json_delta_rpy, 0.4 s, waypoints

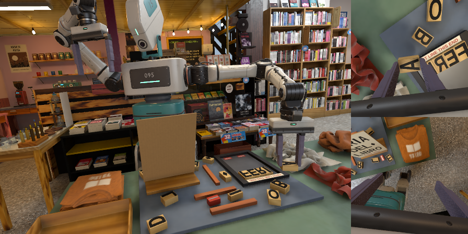R 338 -156 483, 0 0 -100, 0 -100 0, 128. L 331 564 91, 0 0 -100, -2 -100 0, 50. Base. Camera 1018 297 423, -96 -20 -20, -19 98 -8

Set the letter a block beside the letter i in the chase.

{"right": {"position": {"x": 0.0, "y": -0.3, "z": 0.0}}, "left": {"position": {"x": -23.8, "y": -16.3, "z": -3.1}, "rotation": {"roll": -0.4, "pitch": -0.2, "yaw": -31.2}, "grip": 0.35}, "base": {"forward": -0.2, "left": 0.0, "turn_left": 0.0}}
